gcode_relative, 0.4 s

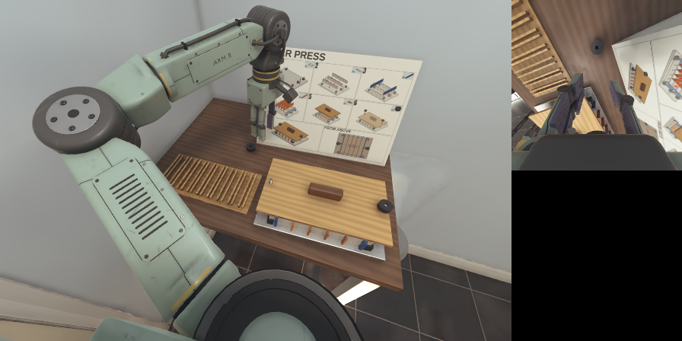R 711 109 962, 0 -1 -100, 90 -43 0, 45. Base. Head 14 50. Camera 231 18 1344, 63 15 -76, 24 -97 0

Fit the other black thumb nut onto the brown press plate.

G91 G1 X19.7 Y41.1 Z-44.9 A0.0 B0.1 C9.2 S44.7
